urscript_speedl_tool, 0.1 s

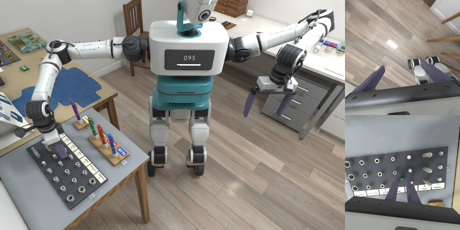R -452 783 530, 0 100 0, -54 0 84, 25. L 388 590 609, 0 100 0, -100 0 -5, 128. Base. Camera 831, 3 71 70, 100 -4 0

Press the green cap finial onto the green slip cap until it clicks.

speedl(in_tool([-0.003, -0.003, 0.061, 0.00, 0.00, 0.00]), a=5) # right
rq_move(206) # right
speedl(in_tool([0.000, 0.000, 0.000, 0.00, 0.00, 0.00]), a=5) # left
rq_move(0) # left
set_base([0.000, 0.000, 0.00])
